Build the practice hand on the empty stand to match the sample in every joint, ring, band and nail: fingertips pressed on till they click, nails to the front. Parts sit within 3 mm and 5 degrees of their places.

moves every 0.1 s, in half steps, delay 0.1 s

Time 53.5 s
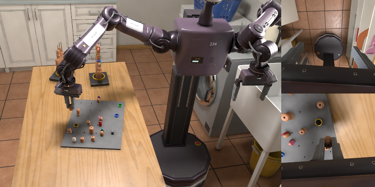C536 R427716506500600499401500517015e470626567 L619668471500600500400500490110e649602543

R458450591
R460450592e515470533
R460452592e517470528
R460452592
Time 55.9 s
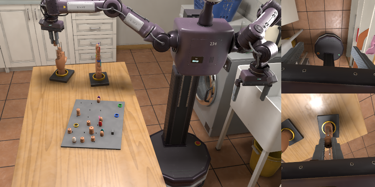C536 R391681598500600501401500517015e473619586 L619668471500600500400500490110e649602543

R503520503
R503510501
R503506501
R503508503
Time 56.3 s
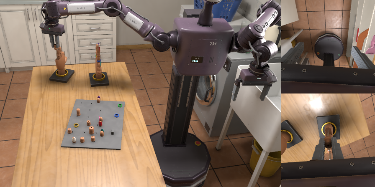C536 R391686598500600500402500518015e473620588 L619668471500600500401500490110e649602543

R503508503
hold
hold
hold
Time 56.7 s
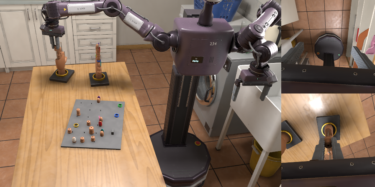C536 R391688598500600500402500518015e472621589 L619668471500600500400500490110e649602543

R503514501
R503532503
R503544503
R503544503
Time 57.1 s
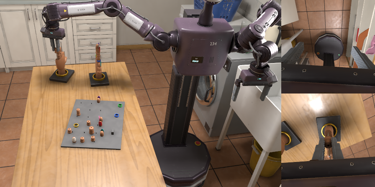C536 R391693598500600500402500518015e472622590 L619668471500600500401500490110e649602543

R503540503
R503532503
R503522503
R503512501
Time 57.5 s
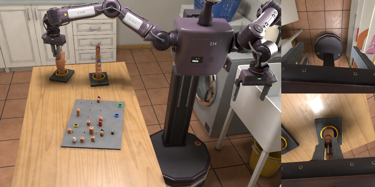C536 R391701598500600500402500518015e471625594 L619668471500600500400500490110e649602543

hold
hold
R501500504500500500513
hold
hold
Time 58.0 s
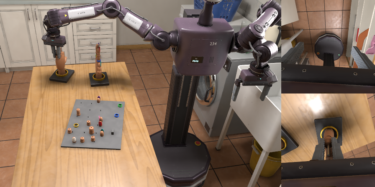C536 R391702598500600500402500518015e471625594 L619668471500600500401500490110e649602543

hold
R503498501
hold
R503492503
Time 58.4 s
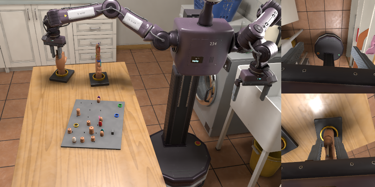C536 R391703598500600500402500518028e471625594 L618668471500600500400500490110e649602543

R503474503
R503452501
R504428499
R506414493498500501500
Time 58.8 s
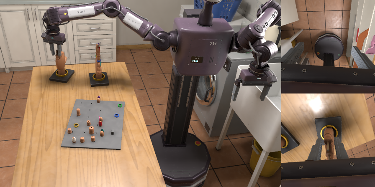C536 R391697598500600500402500518028e471623592 L619668471500600500400500490110e649602543

R511426468496500501500
R519454437496500500500
R524486416496500500500
R528508406494500500500
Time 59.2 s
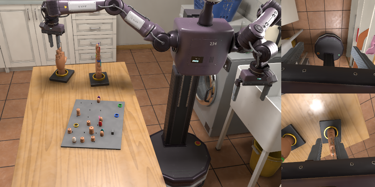C536 R393682587499600498402500518028e475616586 L619668471500600500401500490110e649602543

R534520404494500500500e514486514
R537524407494500500500
R540524408494498502500
R542526407493500503505
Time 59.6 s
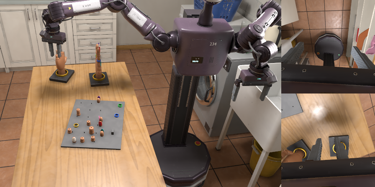C536 R399686568499600495402500518028e477614589 L619668471500600500400500490110e649602543

R544526408492500501500
R547526409491500499500
R549528411492500501500
R550530412492500501500
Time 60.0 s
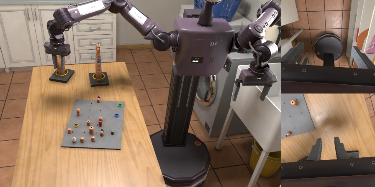C536 R408692547498599489402500518029e476616593 L619668471500600500401500490110e649602543

R553530415490500502500
R556532417490498502500
R557534418492498501500
R558536422492500501500
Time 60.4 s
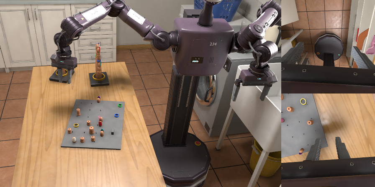C536 R419700527497598483402500518033e473622595 L619668471500600500400500490110e649602543

R561536423492500501500e483526483
R563536425492500501500
R565538428492500501500
R567538428492500501500
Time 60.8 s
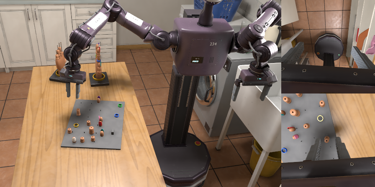C536 R432708509496597478402500518033e469628592 L619668471500600500400500490110e649602543

R568540431494500500500
R568542436494500502500
R564542443494500502500
R557542453494500500500
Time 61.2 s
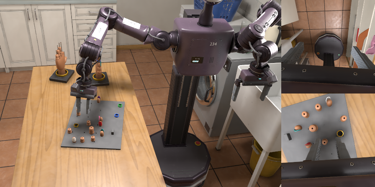C536 R447717493495596473402500518033e465636584 L619668471500600500400500490110e649602543

R538538471494500500500
R520530486
R509514496
R504502500498500501500
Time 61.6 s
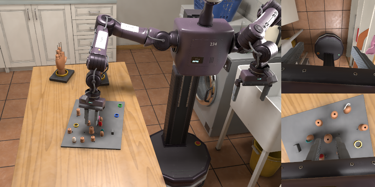C536 R455726485494595470402500518033e463642579 L619668471500600500400500490110e649602543

hold
hold
R500512504500498500500
R497526503
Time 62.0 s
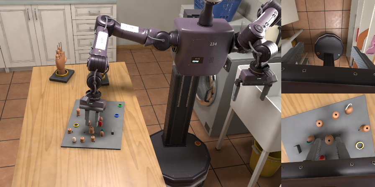C536 R455727485494595469402500518033e463643579 L619668471500600500401500490110e649602543

R499530503
R501526504
R501518504
R501508504
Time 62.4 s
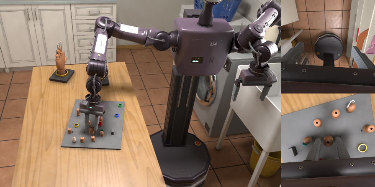C536 R455733485495595469402500517033e463644578 L619668471500600500400500490110e649602543

R501502504
R503500503
hold
R501498502500500500467
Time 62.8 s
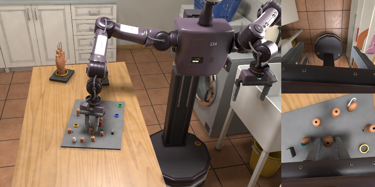C536 R455735485494595469402500517033e463645578 L619668471500600500400500490110e649602543

R501498502
hold
hold
hold
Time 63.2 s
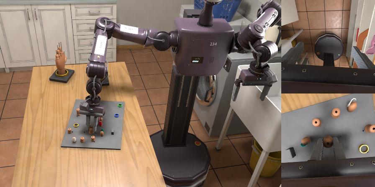C536 R455735485494595470402500517021e462645577 L619668471500600500400500490110e649602543

hold
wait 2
R500476506
R492452512500498500500
R472436528
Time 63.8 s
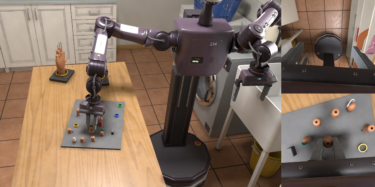C536 R454732486495595469401500517021e463644578 L619668471500600500400500490110e649602543

R454432548500498500500
R443436558500496500500
R439444564500496500500
R438446568500496500500
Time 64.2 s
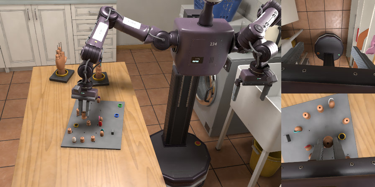C536 R442717498495595469401500514021e467632589 L619668471500600500401500490110e649602543

R439446570500496500500
R442448571500496500500
R444448573500496500500
R445448575500496500500
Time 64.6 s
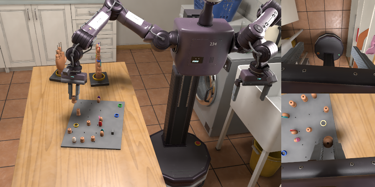C536 R430707511496595469401500511021e471626596 L619668471500600500400500490110e649602543

R446450576500494500500
R449452579500494500500
R450454581500496500500
R452454582500496500500
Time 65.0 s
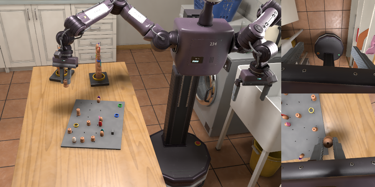C536 R418696528498595469400500507021e476620602 L619668471500600500400500490110e649602543

R454456586500494500500
R456458587501494502500
R458458587501496502500
R460458590500496500500
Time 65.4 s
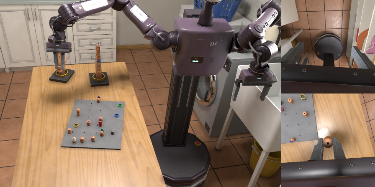C536 R408687547499595468400500503021e480616603 L619668471500600500400500490110e649602543

R462460592500496500500
R465462593500496500500
R467462592500496500500
R471468588
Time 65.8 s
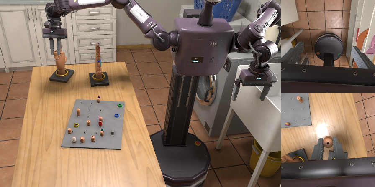C536 R399678567500595468400500500021e481612600 L619668471500600500400500490110e649602543

R477480579503498501500
R484498560502496499500
R493510537500496500500
R498510518
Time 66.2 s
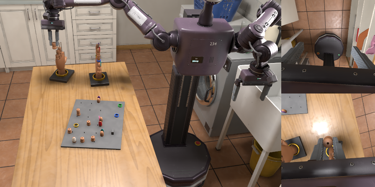C536 R394675582501595469400501497021e479614597 L619668471500600500401500490110e649602543

hold
hold
hold
B500500499
